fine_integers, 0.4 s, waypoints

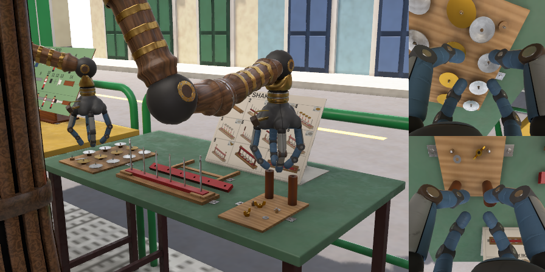R 537 -421 114, 0 0 -100, 71 70 0, 39, tips 0 -30 179, 29 0 179, 0 29 179, -29 0 179. L 461 390 69, 0 0 -100, -88 48 0, 60, tips 0 40 178, 40 0 179, 0 -40 179, -40 0 179. Base. Camera -557 -1135 520, 72 65 -24, 67 -74 -2
53662,-42105,11350,12151,28970,-12,3943,0,-2968,17880,2934,2,17864,2,2935,17863,-2933,3,17864,46116,38982,6908,15972,-26991,33,5964,0,3968,17841,4009,-21,17852,-6,-3956,17904,-4003,-13,17865,0,0,0

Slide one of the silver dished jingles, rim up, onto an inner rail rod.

53670,-42097,11342,12154,28978,-4,3980,0,-2950,17874,2963,2,17854,1,2965,17853,-2963,3,17854,46432,41945,2729,16276,-26862,-22,5975,0,3978,17841,4020,-20,17847,-6,-3967,17899,-4015,-13,17861,1,-10,-3
